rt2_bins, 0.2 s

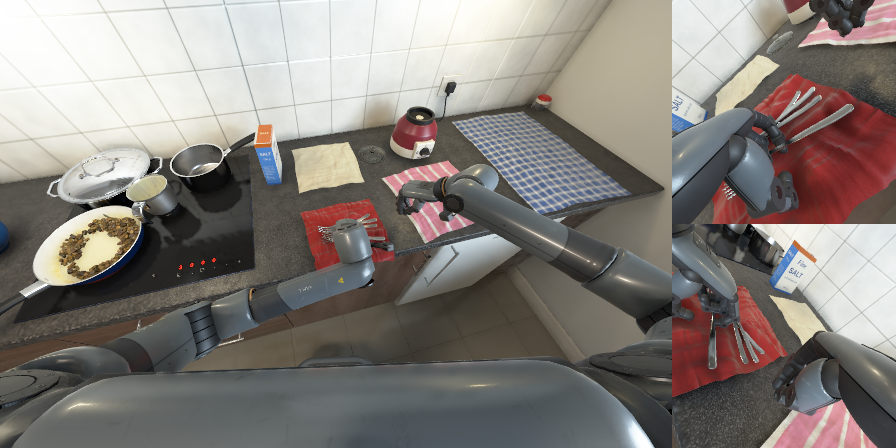R 546 -226 972, 6 6 -100, 70 71 8, 0, tips 16 43 123, 24 53 125, 6 52 125, -13 51 121. L 477 -59 903, 1 -1 -100, -100 -4 -1, 12, tips 17 -26 107, 26 -66 109, 6 -44 75, -13 -40 67. Base. Head -2 55. Camera 122 -3 1520, 57 -2 -82, -3 -100 0

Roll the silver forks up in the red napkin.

0 128 128 128 128 128 128 254 128 128 128 128 128 128 128 128 128 128 128 128 131 129 127 128 128 128 222 128 128 128 128 128 128 128 128 128 128 128 128 128 128 128 128 128
